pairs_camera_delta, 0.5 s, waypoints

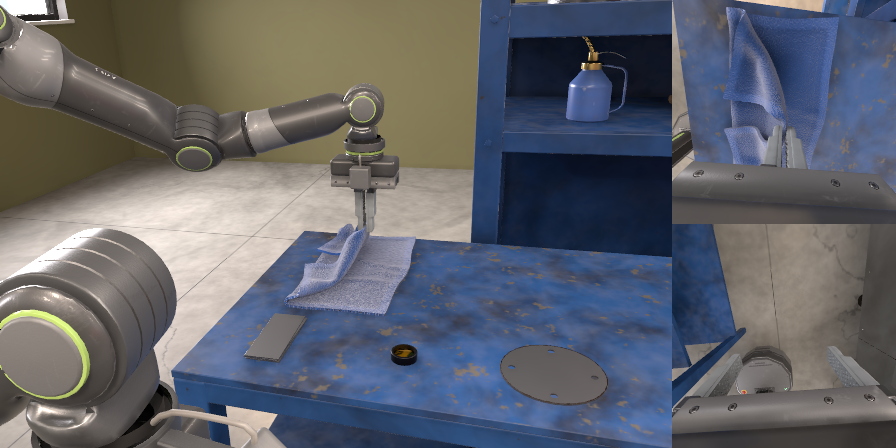R -109 238 350, 4 94 35, -29 34 -89, 110. L 53 0 1050, 4 94 35, 96 6 -26, 4. Camera 453, -4 -94 -35

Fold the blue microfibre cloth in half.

R: position x=+0 y=+0 z=-1 | L: position x=+21 y=+43 z=+10 grip=-4
